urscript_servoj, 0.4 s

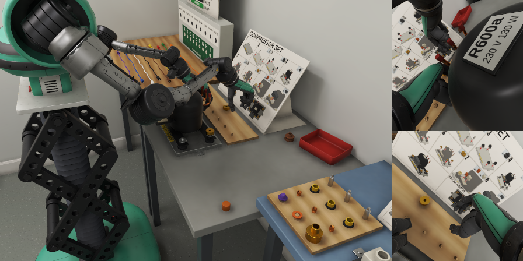R joints 41 15 -44 74 19 -62 29, 594 -67 878, 0 0 -100, 98 17 0, 36, tips 14 21 124, 24 72 125, 6 73 125, -10 40 66, -21 39 59. L joints 34 29 -59 99 23 -60 33, 467 26 857, 0 0 -100, -90 44 0, 28, tips 15 -27 124, 24 -70 125, 6 -70 125, -10 -40 66, -22 -39 59. Torso joints 356. Base. Camera 52 -1032 1485, 30 78 -55, 93 -36 -1
servoj([0.7076, 0.2599, -0.7754, 1.2890, 0.3237, -1.0777, 0.5078]) # right
rq_move(160) # right
set_thumb([0.014, 0.021, 0.124]) # right
set_index([0.024, 0.072, 0.125]) # right
set_middle([0.006, 0.073, 0.125]) # right
set_ring([-0.010, 0.040, 0.066]) # right
set_little([-0.021, 0.039, 0.059]) # right
servoj([0.5878, 0.5117, -1.0239, 1.7343, 0.3971, -1.0551, 0.5759]) # left
rq_move(181) # left
set_thumb([0.015, -0.027, 0.124]) # left
set_index([0.024, -0.070, 0.125]) # left
set_middle([0.006, -0.070, 0.125]) # left
set_ring([-0.010, -0.040, 0.066]) # left
set_little([-0.022, -0.039, 0.059]) # left
set_torso([0.356])
set_base([0.000, 0.000, 0.0000])

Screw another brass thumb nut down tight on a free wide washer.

servoj([0.7092, 0.2580, -0.7757, 1.2847, 0.3240, -1.0764, 0.5069]) # right
rq_move(159) # right
set_index([0.024, 0.071, 0.125]) # right
set_middle([0.006, 0.072, 0.125]) # right
servoj([0.5286, 0.6209, -1.0011, 1.8421, 0.4056, -1.0425, 0.5843]) # left
rq_move(166) # left
set_thumb([0.014, -0.021, 0.125]) # left
set_middle([0.006, -0.071, 0.125]) # left
set_little([-0.021, -0.039, 0.059]) # left
set_base([0.000, 0.000, 0.0003])
